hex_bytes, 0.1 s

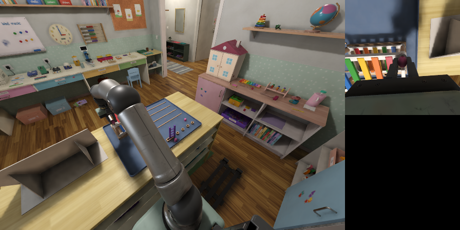R -397 548 550, 0 100 0, -74 0 -67, 21. Base. Camera 733, 0 67 74, 100 0 0

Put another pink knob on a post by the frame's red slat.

8028008198127EC800FFF800800800
